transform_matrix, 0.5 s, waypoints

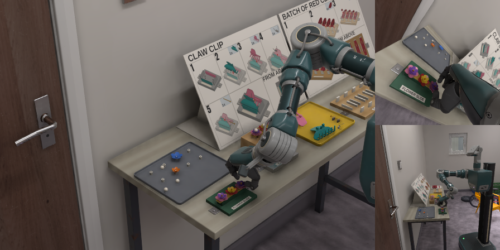R 448 10 33, 5 -16 -99, 97 -22 9, 11, tips 17 28 106, 17 65 108, 7 44 73, -10 40 64, -22 39 58. Camera -207 1178 1056, 49 -69 -53, -82 -57 -2
matrix: 0.235 0.971 0.052 0.448 0.962 -0.224 -0.159 0.010 -0.143 0.087 -0.986 0.033; gripper: 0.011; thumb: 0.017 0.028 0.106; index: 0.017 0.065 0.108; middle: 0.007 0.044 0.073; ring: -0.010 0.040 0.064; little: -0.022 0.039 0.058

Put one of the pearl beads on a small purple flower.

matrix: 0.230 0.972 0.052 0.464 0.965 -0.221 -0.142 0.020 -0.127 0.083 -0.988 0.052; gripper: 0.008; thumb: 0.017 0.031 0.106; index: 0.017 0.064 0.107; middle: 0.006 0.044 0.073; ring: -0.010 0.040 0.065; little: -0.021 0.039 0.059
